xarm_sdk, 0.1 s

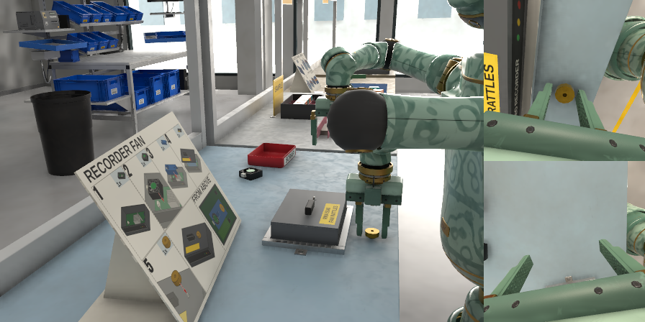R 379 -278 1005, -1 0 -100, -99 16 1, 110. L 317 47 896, -1 -1 -100, -98 18 1, 40. Camera 449 990 1350, 14 -94 -30, -99 -14 -3
right.set_servo_cartesian([378.6, -278.4, 1005.1, 179.4, 0.2, -99.3])
right.set_gripper_position(850)
left.set_servo_cartesian([316.5, 46.9, 896.1, 179.6, -0.8, -100.1])
left.set_gripper_position(310)

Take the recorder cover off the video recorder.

right.set_servo_cartesian([378.7, -278.5, 1005.2, 179.4, 0.2, -99.3])
left.set_servo_cartesian([315.7, 47.4, 901.6, 179.5, -0.8, -100.1])
